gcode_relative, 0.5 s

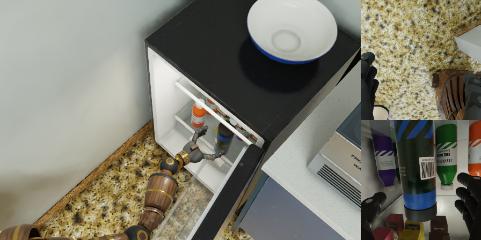R 488 -909 147, 42 -88 -22, 90 43 0, 106, tips 0 -63 145, 23 61 147, 0 61 147, -23 61 147. L 435 370 451, 0 0 -100, 0 -100 0, 126, tips 0 76 145, 23 -74 147, 0 -74 147, -23 -74 147. Camera -207 -602 1751, 45 -11 -88, -19 -98 2

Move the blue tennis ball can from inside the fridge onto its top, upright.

T1 G91 G1 X21.4 Y-45.8 Z0.5 A0.0 B0.0 C0.0 S95.2
T1 M100 (thumb) 0.0 2.6 0.1
T1 M100 (index) 0.0 0.8 0.0
T1 M100 (middle) 0.0 0.8 0.0
T1 M100 (ring) 0.0 0.8 0.0
